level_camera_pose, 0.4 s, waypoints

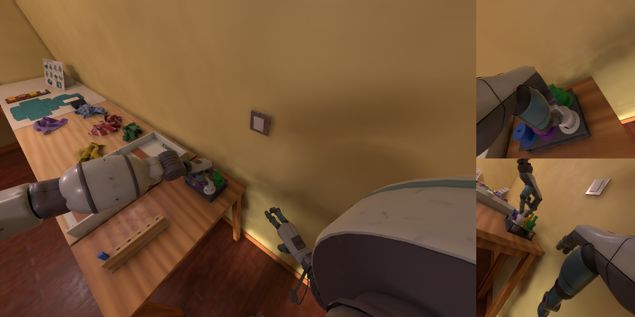R 152 668 261, -21 82 54, -30 -58 76, 119, tips 21 -14 152, 30 130 154, 6 130 154. L -149 615 475, 4 100 5, -49 6 -87, 0, tips 21 -45 153, 24 -75 155, 9 -55 79. Camera 741, 0 70 71, 100 0 0
R538667315479582554470442576119t500500500i500500500m500500500 L463654369504600505451506413000t500500500i500500500m500500500

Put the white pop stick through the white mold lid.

L462654369504600505451506413009t500509500i499493500m500500502
